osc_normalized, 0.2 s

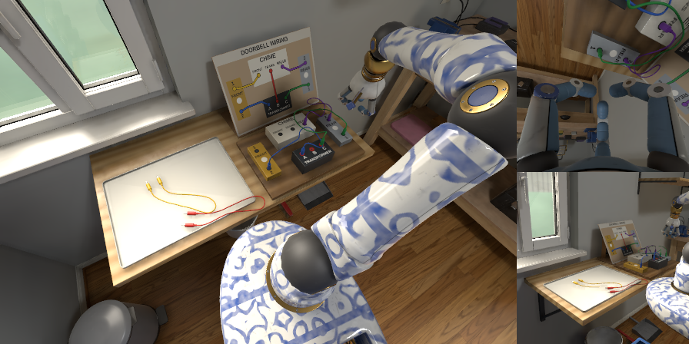R 441 -380 1042, 23 -23 -95, 97 4 23, 22, tips 0 -19 133, 17 9 132, -17 9 133. Base. Camera 6 126 1539, 51 -19 -84, -35 -94 0

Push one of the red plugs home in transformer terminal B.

[0.002, 0.001, -0.001, 0.000, 0.000, 0.000, 0.69, 0.000, 0.000, 0.000, 0.000, 0.000, 0.000, 0.000, 0.000, 0.000, -0.022, -0.007, 0.000]
